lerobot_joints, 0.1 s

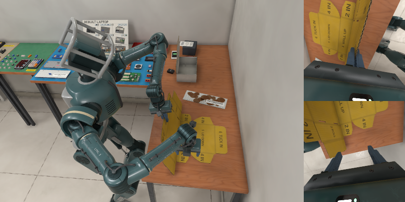R joints 93 47 -87 91 99 -85 -44, 510 -203 196, 3 21 -98, 100 -2 3, 80. L joints 113 16 -110 116 90 -70 7, 386 10 171, 25 -2 -97, -97 2 -25, 2. Torso joints 386. Base. Camera 506 -780 1099, -16 70 -70, 99 15 -8
{"right_j1.pos": 92.9, "right_j2.pos": 46.9, "right_j3.pos": -87.2, "right_j4.pos": 91.1, "right_j5.pos": 99.3, "right_j6.pos": -85.1, "right_j7.pos": -44.5, "right_grip.pos": 72, "left_j1.pos": 113.1, "left_j2.pos": 16.1, "left_j3.pos": -109.8, "left_j4.pos": 115.8, "left_j5.pos": 90.2, "left_j6.pos": -69.9, "left_j7.pos": 7.0, "left_grip.pos": 2, "t1.pos": 385.6, "forward.pos": 0.0, "left.pos": 0.0, "turn_left.pos": 0.0}

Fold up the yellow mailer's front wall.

{"right_j1.pos": 92.9, "right_j2.pos": 46.8, "right_j3.pos": -87.2, "right_j4.pos": 91.1, "right_j5.pos": 99.3, "right_j6.pos": -85.0, "right_j7.pos": -44.5, "right_grip.pos": 72, "left_j1.pos": 111.7, "left_j2.pos": 15.5, "left_j3.pos": -109.9, "left_j4.pos": 118.5, "left_j5.pos": 91.2, "left_j6.pos": -69.9, "left_j7.pos": 9.6, "left_grip.pos": 0, "t1.pos": 385.3, "forward.pos": -0.1, "left.pos": 0.1, "turn_left.pos": 0.0}
